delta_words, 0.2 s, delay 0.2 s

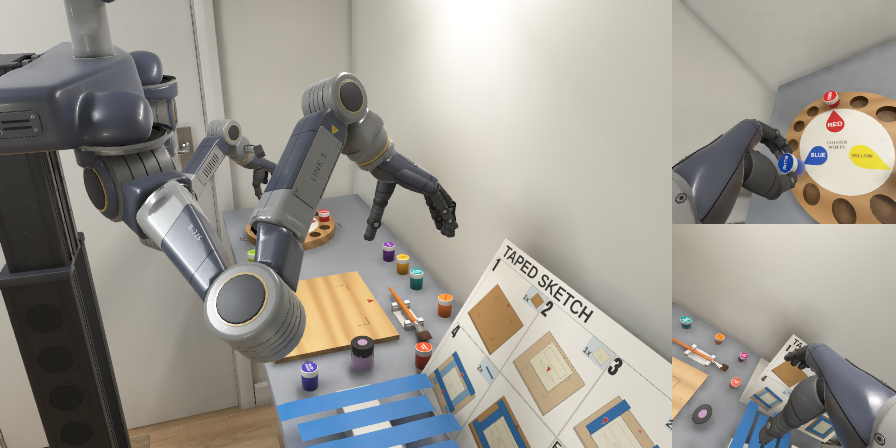R 101 369 789, 0 100 0, 97 0 23, 96, tips 15 -12 123, 21 106 124, 4 106 125, -13 107 122, -28 104 102. L -207 582 1478, 0 100 0, -67 0 -74, 23, tips 15 -27 124, 24 -65 126, 6 -64 125, -10 -42 56, -22 -41 51. Base. Camera 673, -1 41 91, 100 2 0

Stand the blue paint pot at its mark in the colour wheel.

R right 0 L left 6 down 20 away 22 tipaway 0 close 15t502485496i499509497m500506498r499499499l500500500 B500500500
